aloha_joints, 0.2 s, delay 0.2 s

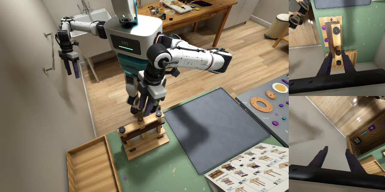R joints 94 86 -76 137 87 -89 51, 375 -330 265, 34 0 -94, 0 100 0, 66. L joints 117 62 -87 100 105 -98 7, 473 297 394, 26 -15 -96, 56 83 2, 34. Torso joints 391. Base. Camera 715 474 906, -49 -33 -81, -47 88 -8
[2.049, 1.081, -1.512, 1.747, 1.833, -1.702, 0.124, 0.26, 1.634, 1.502, -1.330, 2.388, 1.522, -1.553, 0.884, 0.52, 0.391, 0.000, 0.000, 0.000]

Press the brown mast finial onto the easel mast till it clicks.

[2.178, 1.233, -1.434, 1.969, 1.927, -1.940, 0.406, 0.44, 1.635, 1.501, -1.329, 2.388, 1.522, -1.555, 0.884, 0.52, 0.391, 0.000, 0.000, 0.000]
